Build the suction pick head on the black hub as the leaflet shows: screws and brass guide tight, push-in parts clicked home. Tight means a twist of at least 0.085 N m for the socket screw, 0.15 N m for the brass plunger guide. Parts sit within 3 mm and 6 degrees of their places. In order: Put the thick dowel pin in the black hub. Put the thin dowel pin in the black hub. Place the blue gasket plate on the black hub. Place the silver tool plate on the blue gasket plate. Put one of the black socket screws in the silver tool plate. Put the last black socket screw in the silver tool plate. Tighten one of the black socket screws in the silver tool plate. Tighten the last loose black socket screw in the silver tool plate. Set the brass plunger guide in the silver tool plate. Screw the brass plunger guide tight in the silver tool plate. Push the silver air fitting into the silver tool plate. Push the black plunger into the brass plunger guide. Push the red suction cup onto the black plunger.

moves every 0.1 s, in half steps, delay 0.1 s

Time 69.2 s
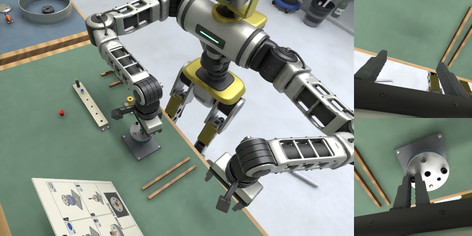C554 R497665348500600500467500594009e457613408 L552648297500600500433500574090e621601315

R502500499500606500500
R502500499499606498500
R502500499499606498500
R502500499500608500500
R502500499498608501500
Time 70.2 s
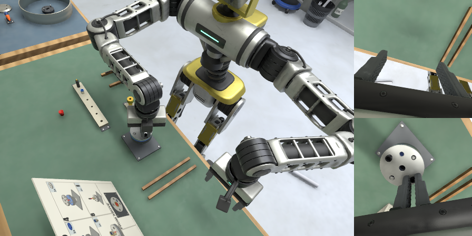C554 R498665348500600501600500491009e458616408 L552648297500600500433500574090e621600315

R500500497498606501500
R500500497500608500500
R500500497499608498500
R499500498497606500500
R499500498500606500500
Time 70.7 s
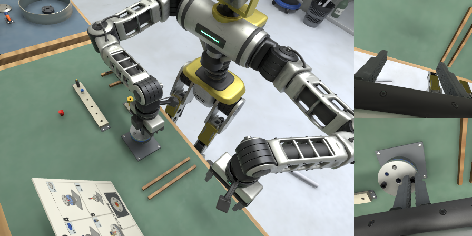C554 R498665348500600500547500412009e458618408 L552648297500600500433500574090e621600315

R499500498500608500500
R499500498500608500500
R499500498500606500500
R499500498500606500500
R499500498500584500500
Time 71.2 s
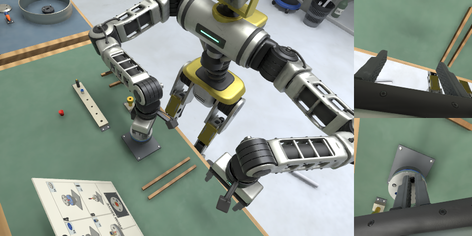C554 R498665348500600500452500412009e459621408 L552648297500600500433500574090e621600315

R499500498500542500500
hold
hold
R500500500500498500514
R500500500500498500509
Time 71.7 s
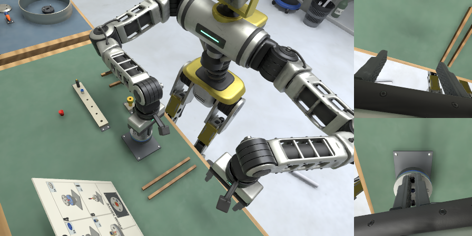C554 R498665348500600500436500423014e459622408 L552648297500600500433500574090e621600315

hold
R500500500500500500500
R500500500500492500500
R500500500500456500500
R500500500500416500500
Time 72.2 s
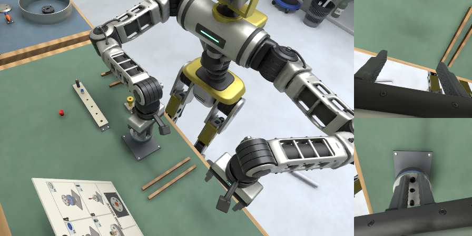C554 R498665348500600500448500415018e459621408 L552648297500600500433500574090e621600315

R500500500500398500500
R500500500500394500500
R498500501500392500500
R500500500500392500500
R500500500498394501500
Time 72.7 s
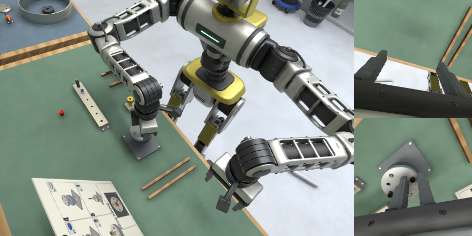C554 R498665348500600500542500409018e458618408 L552648297500600500433500574090e621600315

R500500500498394501500
R500500500500394500500
R500500500500394500500
R500500500500392500500
R500500500501392502500
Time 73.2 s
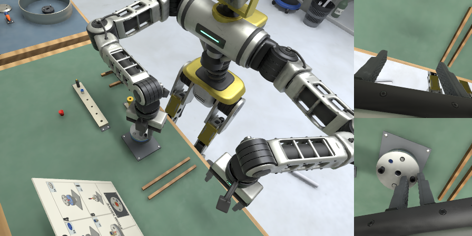C554 R498665348500600500599500485018e458616408 L552648297500600500433500574090e621600315

R500500500500394500500
R500500500500394500500e498500501
R500500500500394500500
R500500500500392500500
R500498500500392500500
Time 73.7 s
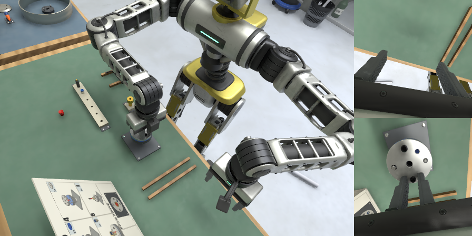C554 R498665348500600500566500575018e458614408 L552648297500600500433500574090e621601315

R500500500500394500500
R500500500500394500500
R500500500500394500500
R500500500500392500500
R500500500500392500500
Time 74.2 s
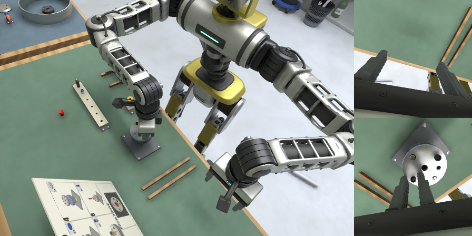C554 R498665348500600500464500593018e457613408 L552648297500600500433500574090e621601315

R500500500500394500500
R500500500500394500500
R500500500498392501500
R500500500498392501500
R500500500501394502500
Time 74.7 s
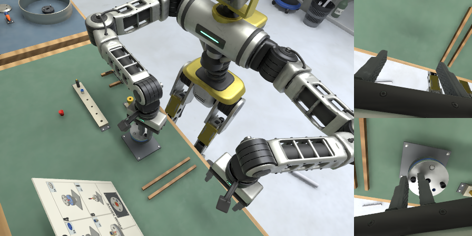C554 R498665348500600499405500530018e457612408 L552648297500600500433500574090e621601315

R500500500501402502500
R500500500500438500500
R500500500500476500500
hold
hold
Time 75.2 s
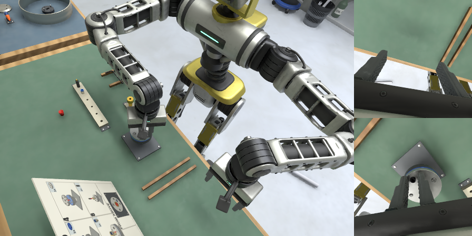C554 R498665348500600500402500482018e457611408 L552648297500600500433500574090e621601315

R500500500500502500482
hold
R500500500500500500500
hold
R500500500500508500500
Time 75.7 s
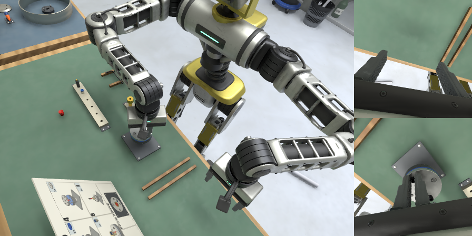C554 R498665348500600500401500483008e457611408 L552648297500600500433500574090e621601315

R500500500500544500500
R500500500500584500500
R500500500500602500500
R500500500499606498500
R500500500499606498500
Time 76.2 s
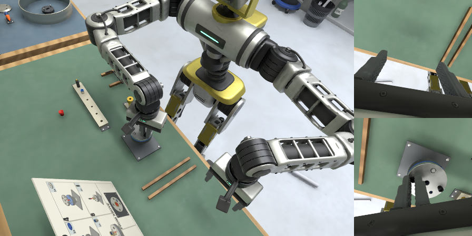C554 R497665348500600500414500552008e457611408 L552648297500600500433500574090e621601315

R500500500500606500500
R500500500500608500500
R502500499499608498500
R502500499499606498500
R502500499499606498500
